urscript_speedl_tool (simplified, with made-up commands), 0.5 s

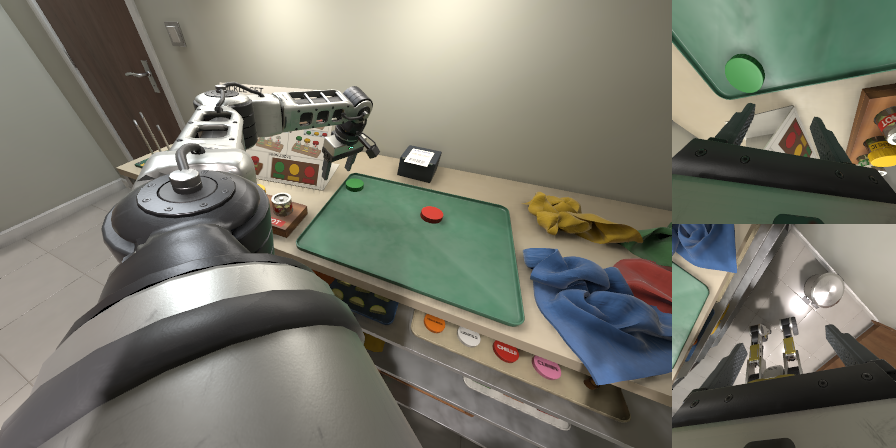R 367 123 -69, 0 100 0, 46 0 -89, 110. L 3 352 637, -20 94 26, -79 0 -62, 78. Base. Head 63 42. Camera 439, 0 67 75, 100 0 0

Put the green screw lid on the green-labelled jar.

right: speedl(in_tool([0.000, 0.000, 0.000, 0.00, 0.00, 0.00]), a=5)
right: rq_move(0)
left: speedl(in_tool([0.056, -0.128, 0.043, -0.05, -0.18, -0.14]), a=5)
left: rq_move(75)
set_base([0.000, 0.000, 0.000])
set_head([0.00, 0.00])
